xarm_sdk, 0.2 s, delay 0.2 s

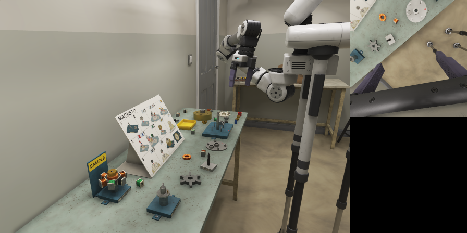R 410 218 366, 13 4 -99, -44 -89 -10, 110. Base. Camera 274 1236 551, 38 -87 -31, -92 -39 -4
arm.set_servo_cartesian([410.1, 217.9, 365.8, -174.3, -5.8, -27.0])
arm.set_gripper_position(850)
base.move(0.0, 0.0, 0.0)

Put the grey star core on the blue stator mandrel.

arm.set_servo_cartesian([444.8, 261.2, 369.9, -169.3, -5.9, -17.2])
base.move(0.1, -0.1, 0.0)
